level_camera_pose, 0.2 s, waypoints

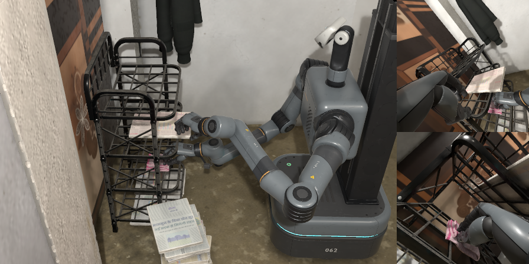R -149 1277 1508, -67 74 4, -74 -67 3, 0, tips 16 40 125, 24 53 126, 6 53 126, -13 48 121. L -44 985 1326, -29 90 31, 60 43 -67, 24, tips 17 -27 123, 25 -67 125, 6 -67 125, -14 -67 121. Camera 1544, -1 59 80, 100 1 0
R463819627433574504426433503000t500500500i500500500m500500500r500500500 L489746582471590531560543433024t500500500i500500500m500500500r500500500

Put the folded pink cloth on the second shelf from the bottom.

R463818627t507541478i498475488m500487493 Lm500499500
